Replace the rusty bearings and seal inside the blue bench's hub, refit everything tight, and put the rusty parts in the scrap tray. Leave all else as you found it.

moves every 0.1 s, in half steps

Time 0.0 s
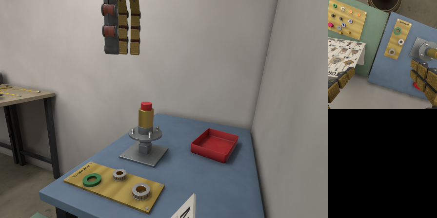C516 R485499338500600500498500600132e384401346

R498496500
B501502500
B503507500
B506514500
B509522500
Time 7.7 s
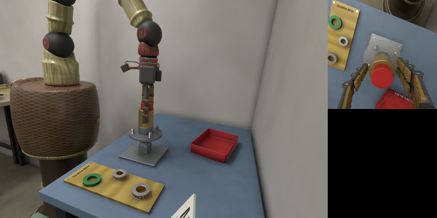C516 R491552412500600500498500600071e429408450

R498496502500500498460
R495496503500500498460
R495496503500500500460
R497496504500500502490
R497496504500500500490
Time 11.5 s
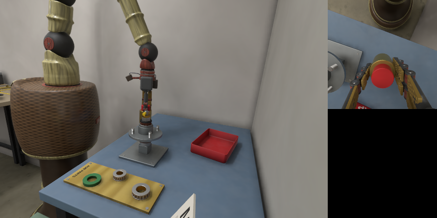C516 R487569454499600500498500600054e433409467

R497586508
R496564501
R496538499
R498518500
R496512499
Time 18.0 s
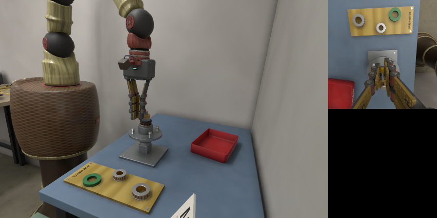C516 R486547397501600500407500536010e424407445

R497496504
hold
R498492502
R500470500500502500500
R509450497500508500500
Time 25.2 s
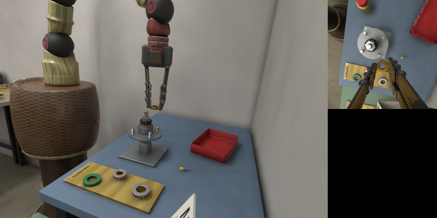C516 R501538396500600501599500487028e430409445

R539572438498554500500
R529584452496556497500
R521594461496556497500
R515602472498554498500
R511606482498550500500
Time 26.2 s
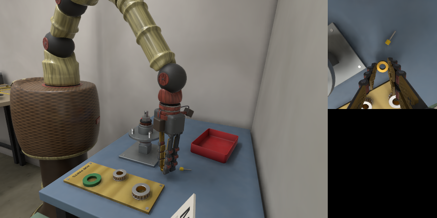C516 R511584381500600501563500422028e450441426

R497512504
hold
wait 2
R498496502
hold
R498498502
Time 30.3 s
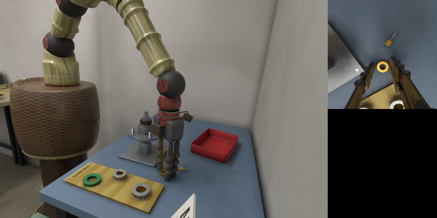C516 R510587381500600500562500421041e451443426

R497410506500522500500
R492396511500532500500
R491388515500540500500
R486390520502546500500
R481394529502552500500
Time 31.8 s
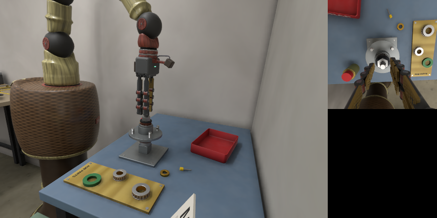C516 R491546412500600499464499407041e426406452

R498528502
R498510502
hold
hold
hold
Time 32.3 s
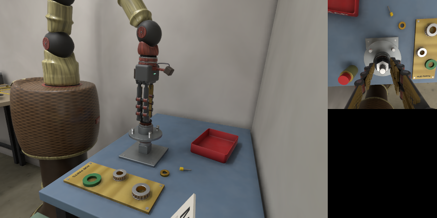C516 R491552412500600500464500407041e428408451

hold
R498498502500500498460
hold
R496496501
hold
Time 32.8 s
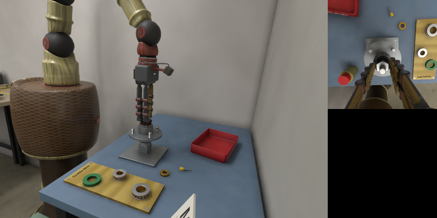C516 R491552412501600500464500407036e428408450

hold
hold
hold
hold
hold
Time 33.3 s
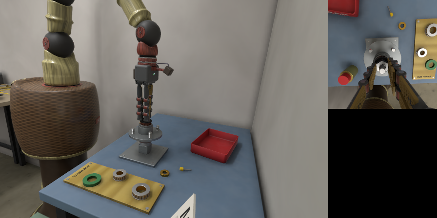C516 R491552412501600500464500407028e428408450

hold
R500494502500452500500
R500492502500406500500
R500492502500386500500
R498490502500386500500
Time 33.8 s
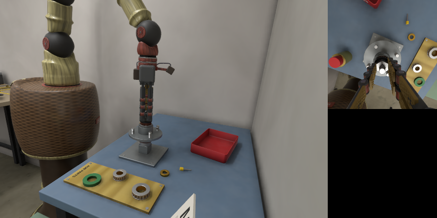C516 R491552412500600500518500402028e428408450

R498490502500386500500
R498490502500386500500
R498490502500386498500
R497490504500386498500
R497490504500386500500
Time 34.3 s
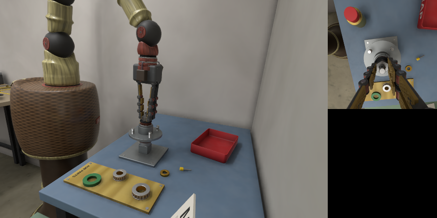C516 R491552412500600500594500467028e428408451

R497490504500386500500
R497490504500386498500
R498490502500386498500
R498490502500386500500
R498490502500386500500
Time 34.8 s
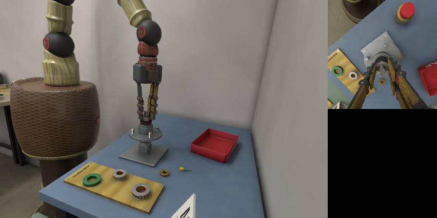C516 R491552412500600500575500566028e428408451

R498490502500386500500
R498490502500386500500
R498490502500386500500
R498490502500386500500
R498490502502386500500
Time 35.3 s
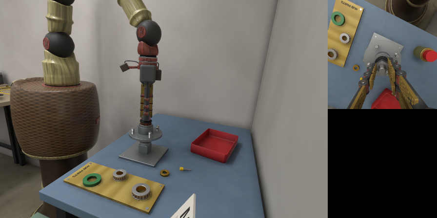C516 R491552412500600499479501598028e427408451

R498490502500386500500
R498490502500386500500
R498490502500386500500
R498490502500386500500
R498490502500386500500
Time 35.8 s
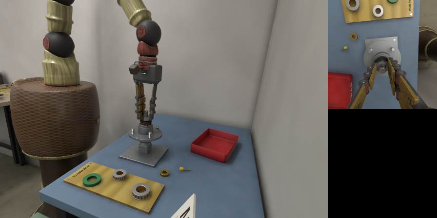C516 R491552412500600500405500530028e427408451

R498490502500386500500
R498490502500386500500
R498490502500384500500
R498490502500392500500
R498490502500434500500
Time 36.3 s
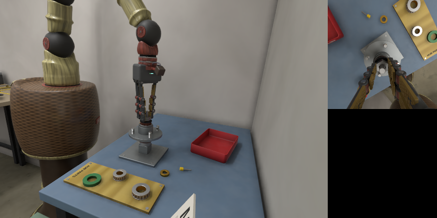C516 R491552412501600500426500433028e427408451

R498490502500476500500
hold
hold
R498490502500500500512
hold
hold
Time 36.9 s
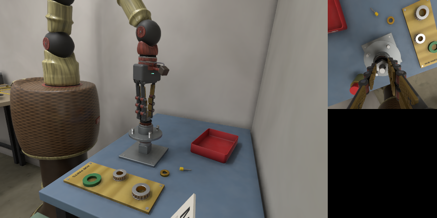C516 R491552412501600500434500425029e427408451

hold
hold
R497500504
R500500502500508500500
R498500502500548500500
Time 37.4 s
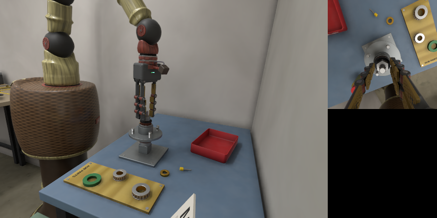C516 R491551412501600500429500430040e427408451

R495500503500592500500
R495500503500614500500
R498498502500618500500
R500496502500618500500
R500496502500618500500
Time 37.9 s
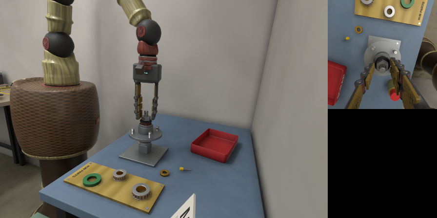C516 R491551412501600500404501527040e427408451

R498496502500616500500
R498498502500616500500
R498496502500618500500
R498496502500618500500
R498496502500618500500
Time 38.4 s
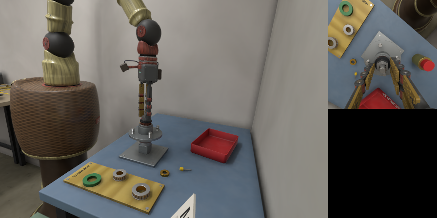C516 R491551412501600500479500598040e427408451

R497498504500618500500
R498498502500618500500
R498496502500616500500
R498496502500616500500
R498496502500618500500
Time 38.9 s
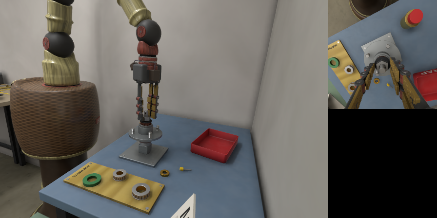C516 R491552412500600500577500564040e427408451

R498496502500618500500
R498496502500618500500
R497496504500618500500
R497498504500618500500
R498498502500616500500
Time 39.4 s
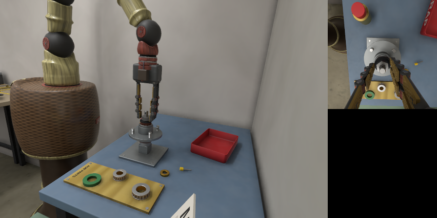C516 R491552412500600500592500461040e428408451

R498496502500616500500
R498496502500618500500
R498496502500610500460
R498496502500570500500
hold
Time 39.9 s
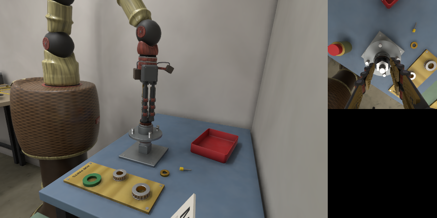C516 R491552412500600500531500405040e428408450

hold
hold
hold
hold
hold
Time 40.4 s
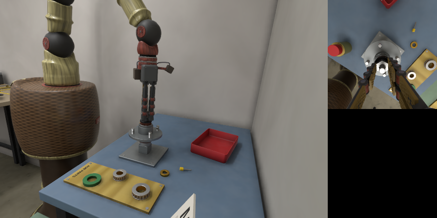C516 R491552412500600500532500405029e428408450

hold
hold
R498496502498492500500
R498494502498452500500
R500492502500408500500
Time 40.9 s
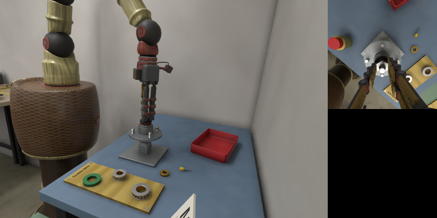C516 R491552412500600500553500415028e427408451

R498492502500388500500
R497492504500384498500
R497492504500382498500
R497492504500382500500
R497492504500382498500
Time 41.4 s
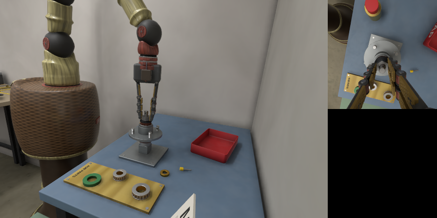C516 R491551412500600500600500508028e427408451

R497492504500382498500
R498492502500382500500
R498492502500382500500
R498492502500382500500
R498492502500384500500
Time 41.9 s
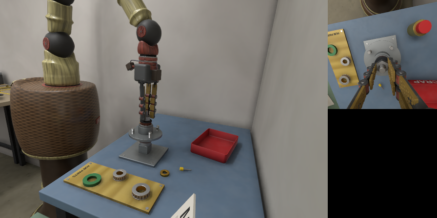C516 R491551412500600500539500592028e427408451

R498492502500384500500
R498492502500382500500
R498492502500382500500
R498492502500382500500
R498492502500382500500
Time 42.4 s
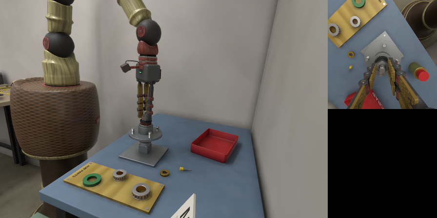C516 R491551412501600500437501577028e427408451

R498490502500382500500
R498490502500382500500
R498490502500382500500
R498490502500382500500
R498490502500382500500
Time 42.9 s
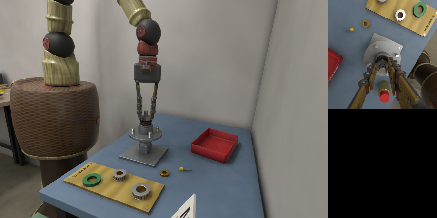C516 R491551412501600500402501479028e427408451

R498490502500382500500
R498490502500390500500
R498490502500432500500
R498490502500476500500
R498490502500496500500
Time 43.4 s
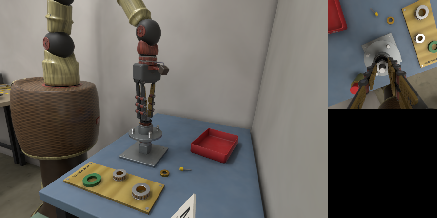C516 R491551412501600500433500425028e427408451

hold
R498490502500500500512
hold
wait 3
R497494504
hold
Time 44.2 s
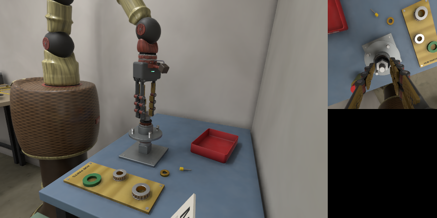C516 R491550412501600500433500425040e427407451

hold
R498500502500508500500
R498498502500548500500
R496500501500592500500
R498498502500614500500
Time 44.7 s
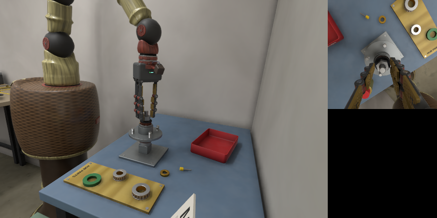C516 R491551412501600500412500452040e427408451

R497498504500616500500
R498496502500616500500
R498498502500618500500
R498496502500618500500
R498496502500618502500
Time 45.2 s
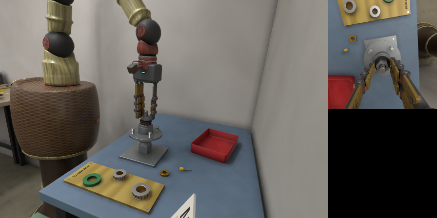C516 R491551412501600500417500556040e427408451

R498496502500618502500
R498498502500618500500
R497498504500618500500
R497496504500618500500
R498496502500616500500
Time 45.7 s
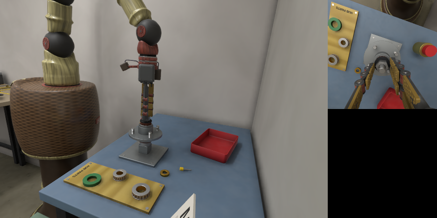C516 R491551412500600500512500599040e427408451

R498496502500616500500
R498496502500618500500
R500496502500618500500
R498496502500618500500
R498498502500618500500
